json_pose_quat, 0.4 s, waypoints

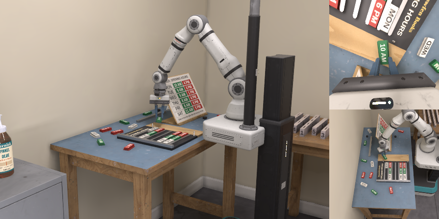R 512 124 69, -3 5 -100, 80 60 1, 23. Base. Camera -1015 1860 669, 63 -74 -24, -76 -65 0
{"arm": {"position": [0.512, 0.124, 0.069], "rotation": [0.027, -0.448, -0.893, -0.017], "gripper": 0.023}, "base": [0.000, 0.000, 0.000]}

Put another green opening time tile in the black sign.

{"arm": {"position": [0.479, 0.122, 0.045], "rotation": [0.047, -0.651, -0.758, -0.011], "gripper": 0.000}}
